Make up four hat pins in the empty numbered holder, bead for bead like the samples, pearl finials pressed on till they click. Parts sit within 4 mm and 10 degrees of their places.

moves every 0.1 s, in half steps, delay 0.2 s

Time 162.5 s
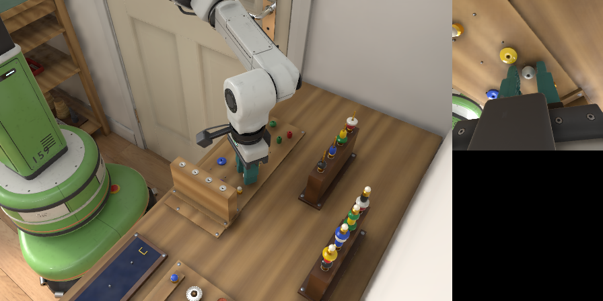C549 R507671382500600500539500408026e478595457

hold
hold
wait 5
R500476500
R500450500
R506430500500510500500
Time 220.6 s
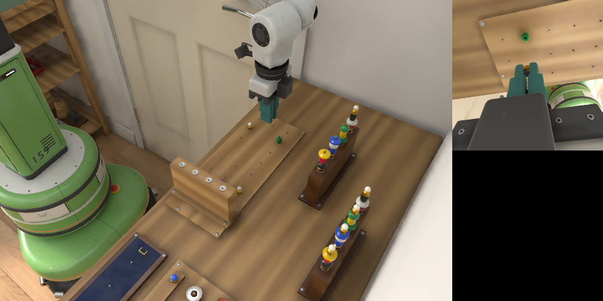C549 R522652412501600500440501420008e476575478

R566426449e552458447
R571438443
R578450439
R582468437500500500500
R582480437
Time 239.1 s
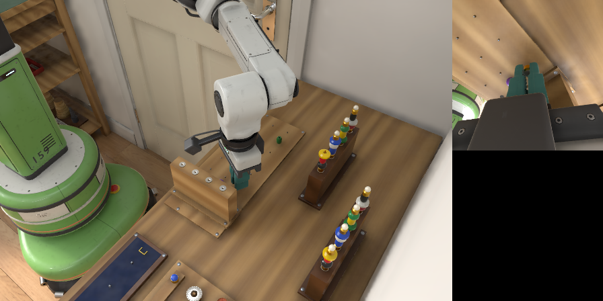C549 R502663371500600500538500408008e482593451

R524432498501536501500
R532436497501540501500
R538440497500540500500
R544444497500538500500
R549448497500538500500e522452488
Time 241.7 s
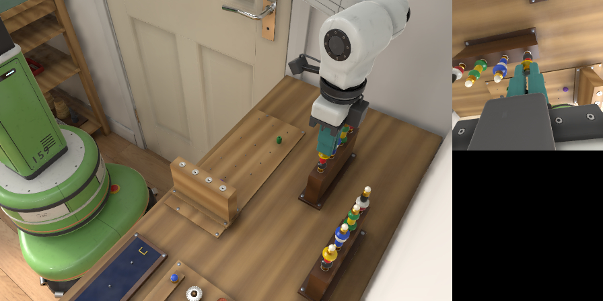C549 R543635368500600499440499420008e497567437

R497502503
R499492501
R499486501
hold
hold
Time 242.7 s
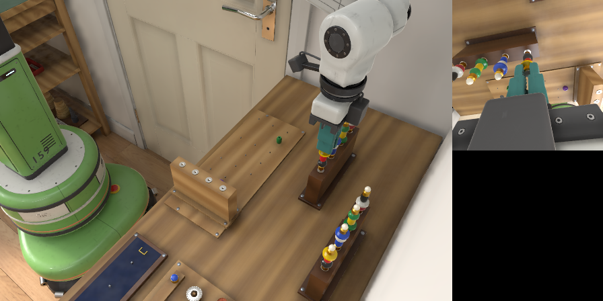C549 R542635368500600500440500420008e497567437

hold
hold
R499500501500500500514
hold
hold
R500500500
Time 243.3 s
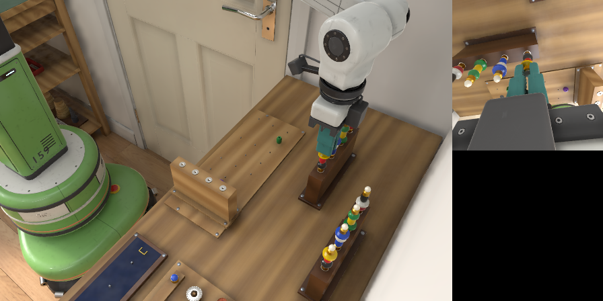C549 R542635368500600500440500420008e497568437

hold
hold
R500496500
R500484500
R500470500
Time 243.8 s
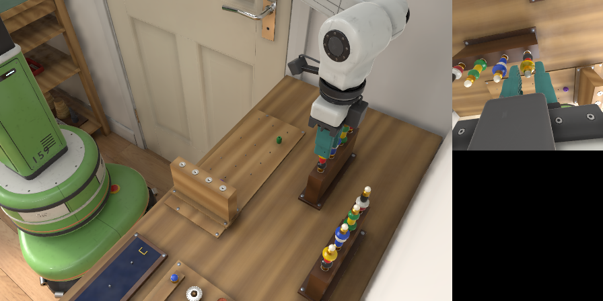C549 R542635368500600500440500420022e497567437

R500460500
R500458500e507472501
R500472500
hold
R497498500
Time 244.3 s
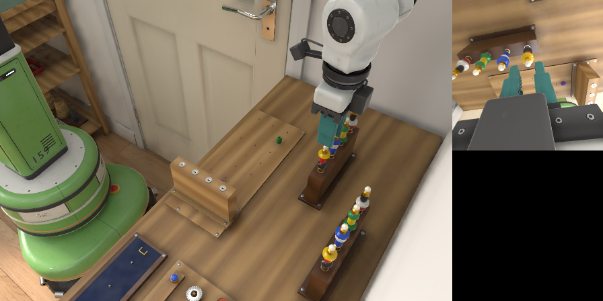C549 R543627368500600500440500420022e498563438

hold
R499496501500500500540
R496482504500500500540
R489462509500500500540
R481438515500500500540
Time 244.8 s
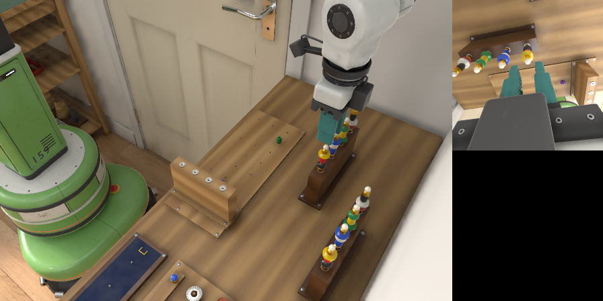C549 R542626369500600500440500420022e498562438

R474422519500500500540
R468416522500500500540
R466422525501500501540
R467442524501502501540e494488527
R473466521501500501536e492504523
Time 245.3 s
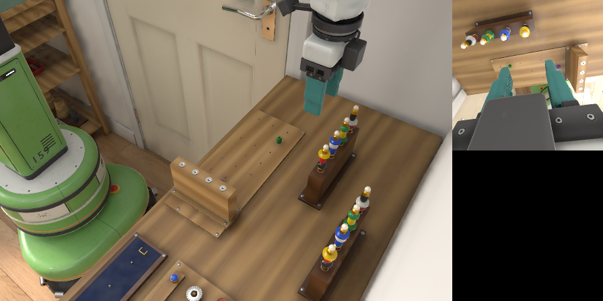C549 R536608373500600500440500420053e498556446

R483486512500500500500
hold
hold
hold
hold
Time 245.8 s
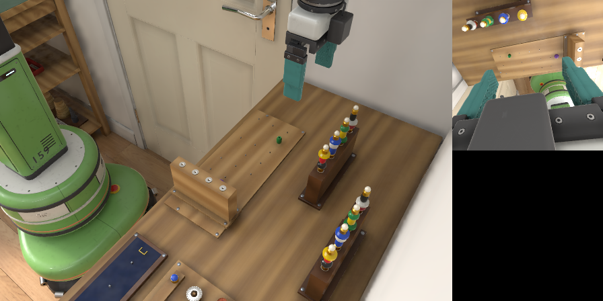C549 R531602377500600500440500420094e496554451

hold
hold
hold
hold
hold
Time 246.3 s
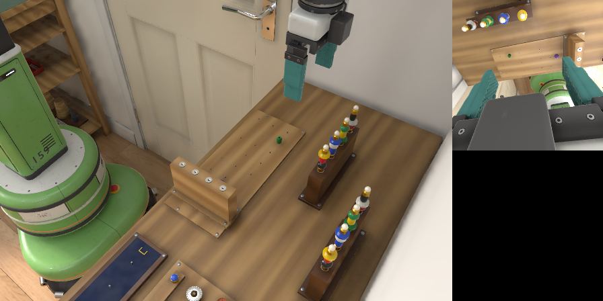C549 R531602377500600500440500420094e497554451

hold
hold
hold
hold
hold
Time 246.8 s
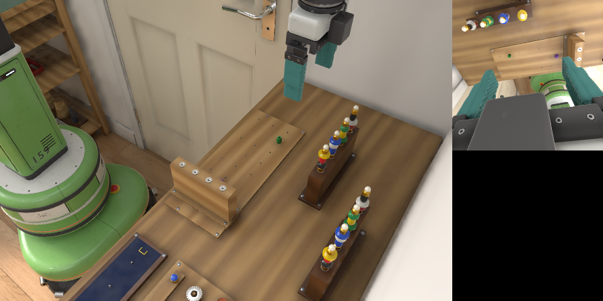C549 R531602377500600500440500420094e497554451

done
